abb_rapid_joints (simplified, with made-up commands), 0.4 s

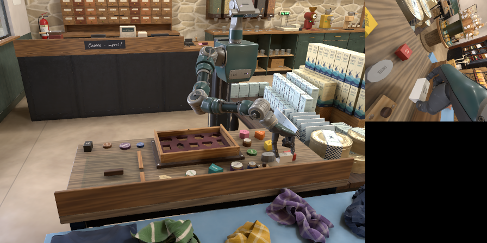R joints 58 26 -51 73 75 -62 -65, 680 -44 92, 41 -2 -91, 6 100 0, 35, tips 15 13 124, 16 81 125, 6 44 64, -10 41 58, -21 40 52. Torso joints 743. Base. Camera 1572 -755 699, -88 26 -40, 28 96 1
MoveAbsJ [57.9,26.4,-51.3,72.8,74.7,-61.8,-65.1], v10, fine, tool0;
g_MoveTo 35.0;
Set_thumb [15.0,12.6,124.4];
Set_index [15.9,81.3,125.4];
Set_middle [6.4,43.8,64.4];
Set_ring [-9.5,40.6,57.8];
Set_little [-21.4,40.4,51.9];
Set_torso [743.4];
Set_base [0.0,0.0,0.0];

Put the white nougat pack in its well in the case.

MoveAbsJ [52.1,36.4,-51.1,95.8,57.2,-62.0,-31.7], v300, fine, tool0;
g_MoveTo 20.4;
Set_thumb [16.9,38.7,119.4];
Set_index [17.6,54.2,120.4];
Set_middle [6.4,44.8,62.6];
Set_ring [-10.5,41.5,56.9];
Set_little [-21.4,41.4,51.0];
Set_base [-0.1,-0.2,0.0];
